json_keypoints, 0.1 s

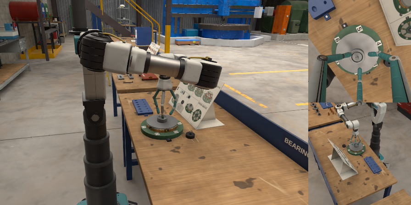R 371 78 916, 0 -1 -100, 53 -85 1, 62, tips 0 -37 199, 33 19 199, -32 19 200. Base. Camera -19 -991 1434, 28 89 -37, 96 -29 1
{"arm": {"points": [370.9, 78.6, 1036.0, 349.7, 112.5, 915.7, 393.1, 42.9, 916.4], "thumb": [0.0, -36.8, 198.7], "index": [32.8, 19.1, 199.4], "middle": [-32.2, 19.2, 199.5]}, "base": [0.0, 0.0, 0.000]}

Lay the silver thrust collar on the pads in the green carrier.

{"arm": {"points": [414.8, 33.1, 1062.7, 383.0, 61.7, 942.6, 446.7, 3.7, 942.8], "thumb": [0.0, -39.5, 199.1], "index": [34.3, 20.2, 199.3], "middle": [-33.9, 19.5, 199.5]}, "base": [0.0, -0.1, 0.000]}
